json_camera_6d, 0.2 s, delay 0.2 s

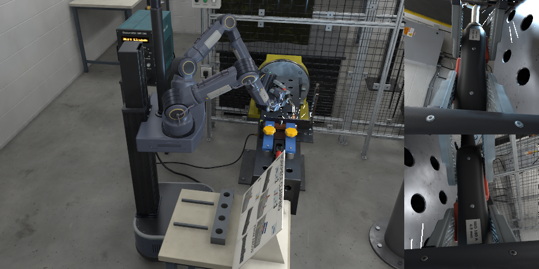R 440 -201 2082, 62 -23 75, 29 -83 -48, 44. L 427 -235 2129, 65 54 -53, -29 83 48, 39. Base. Camera 1177, -2 -83 -55
{"right": {"position": [0.440, -0.201, 2.082], "rotation": [-0.732, -0.514, 0.447, 0.286, -0.828, -0.482], "gripper": 0.044}, "left": {"position": [0.427, -0.235, 2.129], "rotation": [-0.700, 0.164, -0.695, -0.286, 0.827, 0.484], "gripper": 0.039}, "base": [0.000, 0.000, 0.000]}

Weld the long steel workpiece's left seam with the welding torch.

{"right": {"position": [0.442, -0.199, 2.081], "rotation": [-0.739, -0.509, 0.441, 0.286, -0.830, -0.479], "gripper": 0.040}, "left": {"position": [0.429, -0.236, 2.127], "rotation": [-0.700, 0.170, -0.694, -0.276, 0.831, 0.482], "gripper": 0.000}, "base": [0.000, 0.000, 0.000]}
